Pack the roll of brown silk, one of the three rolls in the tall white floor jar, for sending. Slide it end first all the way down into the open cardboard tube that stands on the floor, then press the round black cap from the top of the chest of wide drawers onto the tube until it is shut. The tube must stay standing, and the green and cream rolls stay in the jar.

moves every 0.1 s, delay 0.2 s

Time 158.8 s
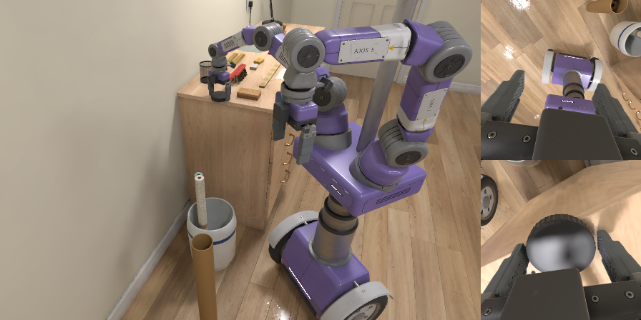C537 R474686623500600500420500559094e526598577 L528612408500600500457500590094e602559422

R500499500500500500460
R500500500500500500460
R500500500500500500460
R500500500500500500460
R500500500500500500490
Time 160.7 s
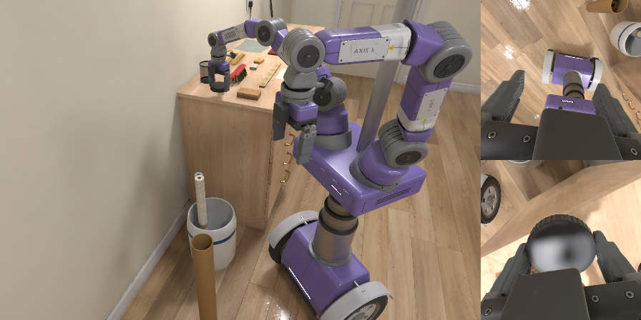C537 R474672622500600500420500560083e529592575 L529612408500600500457500590094e602559422

hold
R499500490
R499500477
R498499464499500501500
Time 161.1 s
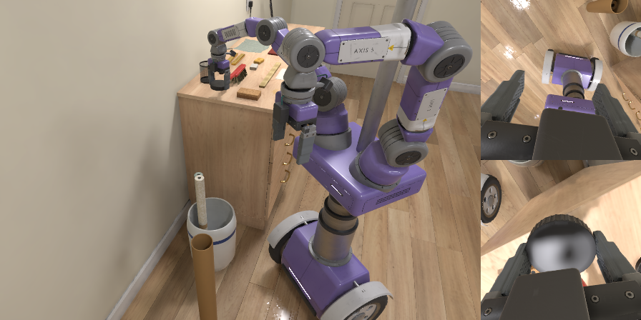C537 R474672621500600500420500560083e529591574 L528612408500600500457500590094e602559422

R498499454
R498500448
R498500446498500500500
R498500445498500501500
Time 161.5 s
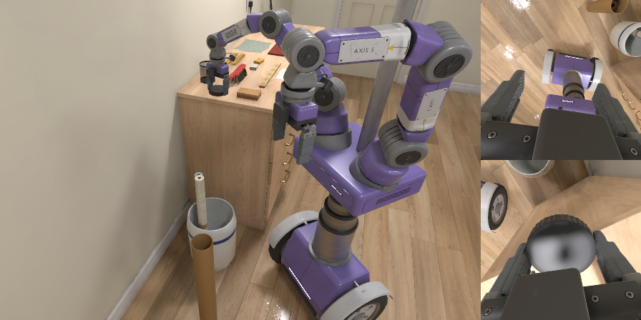C537 R473671602499600499420500560083e532581567 L529612408500600500457500590094e602559422

R497501445498500501500
R497502446
R498504446499500501500
R498507446498500501500
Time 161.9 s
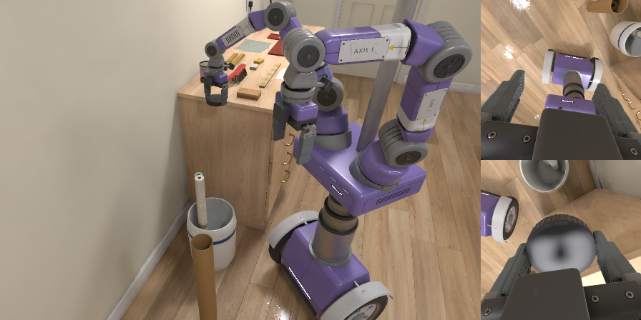C537 R472672578498600497420500560083e534574559 L529612408500600500457500590094e602559422

R498508446498500501500
R497510447
R497512447499500501500
R498515447498499501500
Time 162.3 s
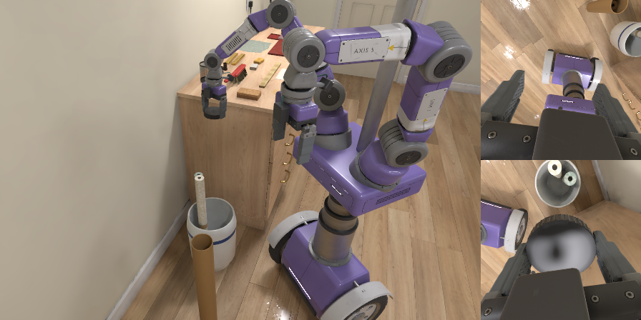C537 R471676554496600495420500560083e533572553 L529612408500600500457500590094e602559422

R498517448
R498518449499500501500
R498519449
R498520450498500501500
